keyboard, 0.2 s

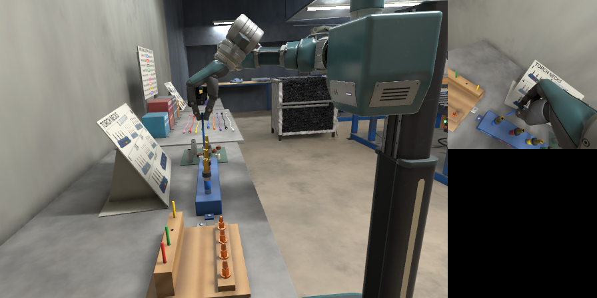R -61 114 692, -6 100 -3, -100 -6 -6, 0, tips 15 39 125, 16 56 126, 6 44 70, -9 40 62, -21 40 56. Base. Camera 1180, -2 29 96, 100 5 0

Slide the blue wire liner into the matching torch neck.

> d1 f4 w2
